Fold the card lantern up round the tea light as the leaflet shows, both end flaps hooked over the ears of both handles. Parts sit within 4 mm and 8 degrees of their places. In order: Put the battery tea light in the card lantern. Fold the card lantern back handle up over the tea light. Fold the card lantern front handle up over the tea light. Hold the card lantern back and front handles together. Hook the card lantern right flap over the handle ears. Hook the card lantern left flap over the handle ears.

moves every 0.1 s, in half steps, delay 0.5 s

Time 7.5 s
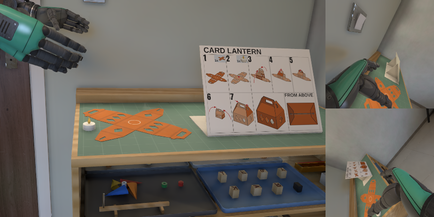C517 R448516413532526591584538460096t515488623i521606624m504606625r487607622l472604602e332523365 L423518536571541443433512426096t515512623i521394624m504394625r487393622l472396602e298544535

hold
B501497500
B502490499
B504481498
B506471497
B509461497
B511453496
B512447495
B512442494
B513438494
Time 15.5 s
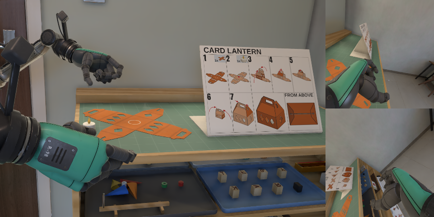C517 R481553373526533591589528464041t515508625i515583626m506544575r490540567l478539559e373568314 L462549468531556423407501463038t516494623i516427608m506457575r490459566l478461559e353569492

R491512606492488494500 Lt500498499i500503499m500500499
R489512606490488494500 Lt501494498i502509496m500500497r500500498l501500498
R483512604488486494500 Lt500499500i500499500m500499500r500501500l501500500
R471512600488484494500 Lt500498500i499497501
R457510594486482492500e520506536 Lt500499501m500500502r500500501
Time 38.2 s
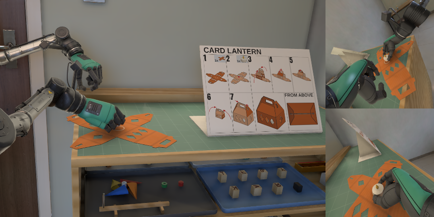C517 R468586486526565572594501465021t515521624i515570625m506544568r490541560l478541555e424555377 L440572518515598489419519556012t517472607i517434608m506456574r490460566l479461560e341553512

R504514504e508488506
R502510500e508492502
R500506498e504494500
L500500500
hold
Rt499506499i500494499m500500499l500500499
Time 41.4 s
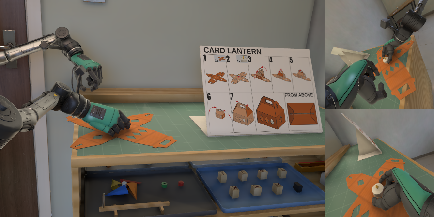C517 R471590488526565571594501465032t515515624i515579625m506544573r490539563l479540556e426551380 L440572518515598489419519556012t517472607i517434608m506456574r490460566l479461560e341552512

R486498466 L602482453494496490500
R482496458500498502500 L602482451494496490500
R472494454494486502500 L600484449494496490500
R468494450488474504500l500500499 L596488445496496490500
R464498448484468504500e530488428 L586498433500496496500
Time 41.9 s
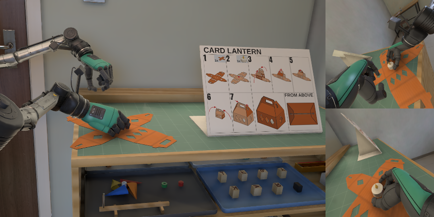C517 R470589487526565571594500465032t515514624i515579625m506544574r490540565l479539561e428551377 L456570511520597486419525554012t517472607i517434608m506456574r490460566l479461560e354554511

R466498454484470504500l500500498 L578508420502498502500
R476498472490480502500 L573516412504500504500
L571520410506500506500
L569522408506498506500
Rl501500499 L569524412506498508500
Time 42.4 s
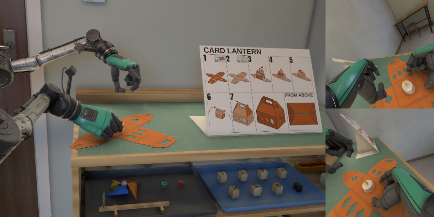C517 R464589476517569570597501476033t515514624i515579625m506544574r490540566l479539562e432552362 L481566498527595482420533550012t517472607i517434608m506456574r490460566l479461560e374554505

L560536424508500512500
R500498498 L554548440514500520500
L544564458518500526500
L534570472518500528500
L520572484514500520500
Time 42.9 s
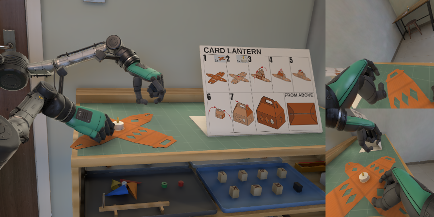C517 R460589471508574567599501487033t515514624i515579625m506544574r490540566l478539560e434551357 L498571477522597485418526551012t517472607i517434608m506456574r490460566l479461560e391551494

L510562490508500510500
L504540496
hold
hold
hold
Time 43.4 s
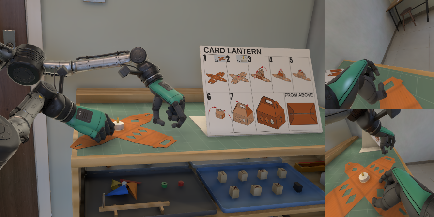C517 R460588471508574567599501487033t515514624i515579625m506544574r490540566l479539560e434551357 L510587465501600498415502553012t517472607i517434608m506456574r490460566l479461560e407541482

hold
hold
R500498502
hold
hold
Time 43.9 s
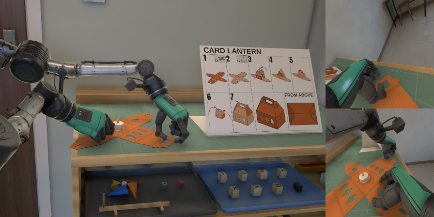C517 R460588471508574567599501487033t515514624i515579625m506544574r490540566l479539560e434551357 L510592465500600499415500553012t517472607i517434608m506456574r490460566l479461560e408541479

hold
R500502500
R502508500
R502514500
R500514500
R500514500
R500512500i499501500
Rt498500500
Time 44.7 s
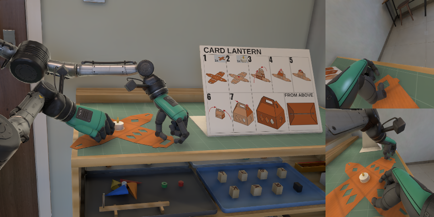C517 R460589471508574567599501487033t515514624i515579625m506544574r490540566l479539560e434551357 L510592465500600499415500553012t517472607i517434608m506456574r490460566l479461560e408541480

hold
Rt497501500i498501500
L500500502
Rt496501501
hold
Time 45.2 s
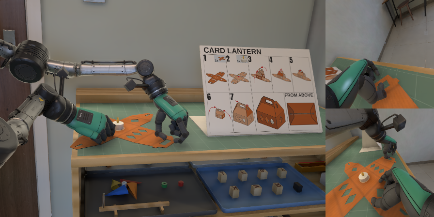C517 R460589471509573568599500487033t516514624i516579625m506544574r490540566l479539560e434551357 L510592465500600500415500553012t517472607i517434608m506456574r490460566l479461560e408541479

Ri498501500 L502502502500500502500
R500512500498500500500 L504504504
R500510500i498501500 L504504506
Rt495500499 L504504506
L504506504
L504508502
L502510500
Ri499502500 L502512500
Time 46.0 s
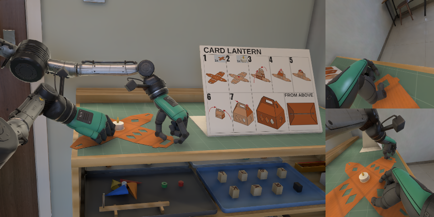C517 R460589471508573568599500488032t516515625i515579625m506544574r490540566l479539560e434551357 L510592466499600500415500553012t517472607i517434608m506456574r490460566l479461560e408540479

L500512500
Rt495500500 L500500500
Ri500502501
hold
hold
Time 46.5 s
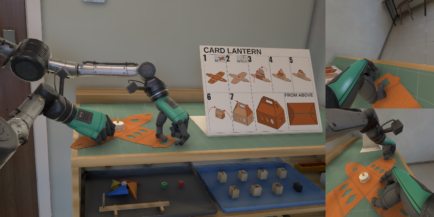C517 R460589471509573568599500487032t516514624i514579625m506544574r490540566l479539560e434551357 L511594466499600499415500553012t517472606i517434608m506456574r490460566l479461560e409540478

R500510500i500502500
hold
Rt494499499
L502502502
Ri499502499
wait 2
Ri500501500
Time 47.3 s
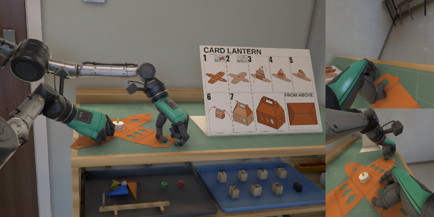C517 R460589471509573568599500487032t516515625i515579626m506544574r490540566l479539560e434551357 L511594466499600500415500553012t517472606i517434608m506456574r490460566l479461560e409540478

Li500499500
hold
Rt494499500
Ri499500500
hold
L500504502
Rt494499500i500500501
hold
Li500500501
Rt493499500
Lt500496500i500503500
Ri500500499 Lt500495500i500505500
hold
Li501505500
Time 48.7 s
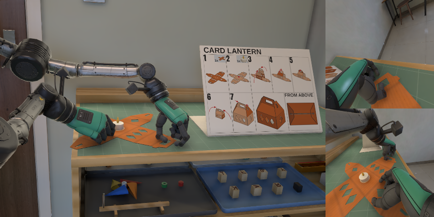C517 R460589471509573568599500487033t515514625i515579626m506544574r490540566l479539560e434551357 L511594466499600500415500553012t518472606i518434608m506456574r490460566l479461560e409540478

Rt493499499 Li501505500
Lt500499500
Lt500498500i500504500
Lt500497500i500504500
Ri500500501 Lt500497500i500504501
Lt500500499i500501500
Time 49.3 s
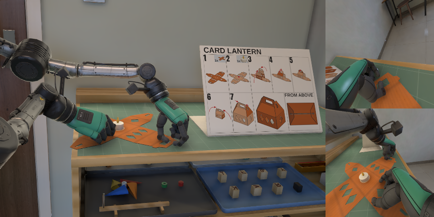C517 R460589471508573568599501487032t515514625i515579625m506544574r490540566l479539560e434551357 L511594466499600499415500553004t518467606i518440607m506457574r490460566l479461560e409540478

Lt501496497i501504497m500500499r500500499l500500498
Lt501492495i502507495m500500497r500500497
Lt501491495i502509495l501500497
Lm500500497r500500497
Lt500490495i501510495m500500497r500500497l501500498
Lm500500497r500500497l500500498
Ri500501499 Lm500500497r500500497l500500498
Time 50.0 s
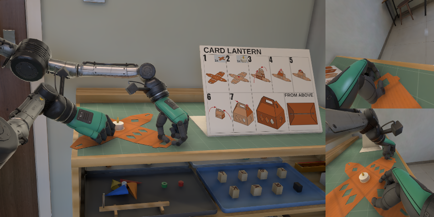C517 R460589471508573568599501487033t515514624i515579626m506544574r490540566l479539560e434551357 L511594466499600499415500553001t518465606i519443607m506456573r490460564l479460558e409540478

hold
L500498500498500496500t501490495m500500497r500499497l500499498
L500490502494500490500
L498480502488500480500m500500497l500499498
L496472502482500474500
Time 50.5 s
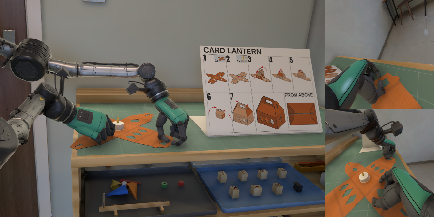C517 R460589471508573568599501487033t515514624i515579625m506544574r490540566l479539560e434551358 L511594466499600499415500553001t518465606i519443608m506456567r490460560l479460555e409540478

L494470504480500470500m500499498r499499499l500499498
Rt493500500 L494470508480500468500
Rt492500500 L490470508480500468500
L488468508480500470500r500498499
L486468510480500470500
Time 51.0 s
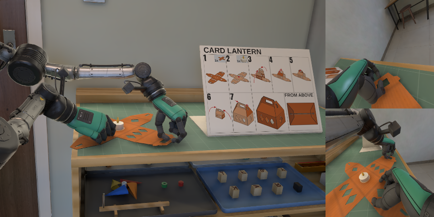C517 R460589471508573568599501487033t515514624i515580625m506544574r490540566l479539560e434551357 L511591466511599492416514553001t518465606i519443608m506456564r491459557l479459552e403546482

L482468514480500468500
L478468516478500468500
Rt492500499 L476468516478500470500
L474468516480500470500
L476468516480500470500
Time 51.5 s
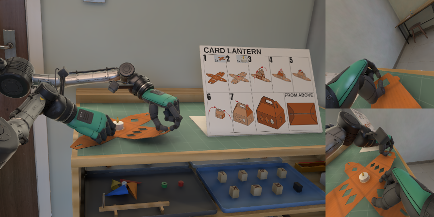C517 R460589471508573568599501487033t515514625i515580625m506544574r490540566l479539560e434551357 L509582467539588475425547547001t518465606i519443608m506455562r490457556l478458551e392556485

L482476512486500476500
L492490506492500488500
hold
hold
hold
